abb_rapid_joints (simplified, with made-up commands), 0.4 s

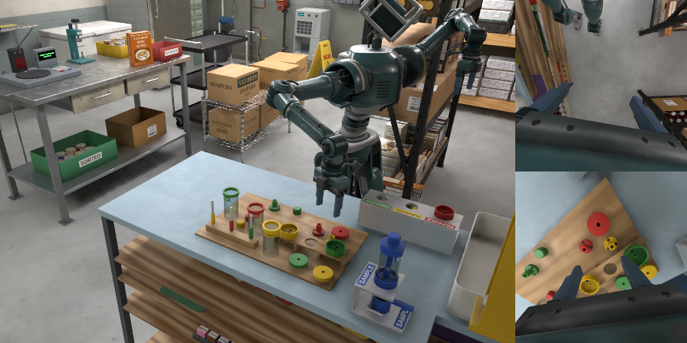R joints 51 97 -65 90 94 -76 92, 327 -597 139, 0 -1 -100, 99 -15 0, 70. L joints -15 124 40 129 -51 84 -126, 304 246 351, 0 0 -100, -1 100 0, 110. Torso joints 484. Base. Camera 1022 -1518 861, -66 59 -47, 66 75 1
T_ROB_R: MoveAbsJ [51.2,97.1,-65.5,89.6,94.1,-75.8,91.5], v10, fine, tool0;
T_ROB_R: g_MoveTo 70.1;
T_ROB_L: MoveAbsJ [-14.5,124.3,39.7,128.8,-51.2,84.5,-126.1], v10, fine, tool0;
T_ROB_L: g_MoveTo 110.0;
Set_torso [483.8];
Set_base [0.0,0.0,0.0];

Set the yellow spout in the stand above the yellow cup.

T_ROB_R: MoveAbsJ [54.1,101.7,-77.8,78.7,101.5,-68.7,72.9], v300, fine, tool0;
T_ROB_L: MoveAbsJ [-14.6,124.3,39.7,128.8,-51.4,84.3,-126.1], v10, fine, tool0;
Set_torso [484.9];
Set_base [-0.2,0.0,0.0];
